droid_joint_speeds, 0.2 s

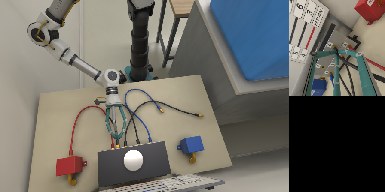R joints 3 58 -48 104 -49 -54 -67, 589 -392 977, 93 -26 -25, -24 7 -97, 5, tips 0 -7 199, 7 6 199, -8 5 200. Torso joints 506. Base. Camera 731 -354 1716, -35 21 -91, 42 90 5

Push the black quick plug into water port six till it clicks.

[0.09, -0.03, 0.01, -0.10, 0.06, 0.09, -0.03, 0.87, 0.000, 0.000, 0.000, 0.000, 0.000, 0.000, 0.000, 0.000, 0.000, 0.000, 0.000, 0.000, 0.00]
